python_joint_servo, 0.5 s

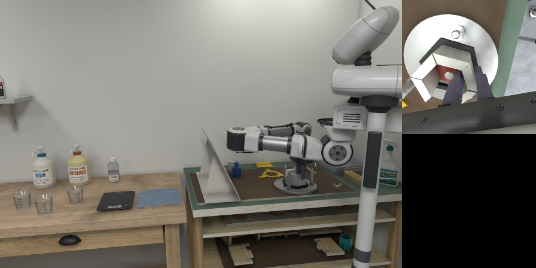R joints -18 93 87 143 -95 -89 2, 410 -234 905, -1 1 -100, -79 61 1, 22. Torso joints 630. Base. Camera 89 1214 1416, 50 -84 -21, -86 -51 -3
arm.servo_j([-0.313, 1.622, 1.522, 2.503, -1.654, -1.561, 0.038])
arm.gripper.move(0.022)
torso.move(0.630)
base.move(0.000, 0.000, 0.000)

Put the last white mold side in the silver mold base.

arm.servo_j([-0.340, 1.650, 1.377, 2.399, -1.780, -1.647, 0.245])
arm.gripper.move(0.035)
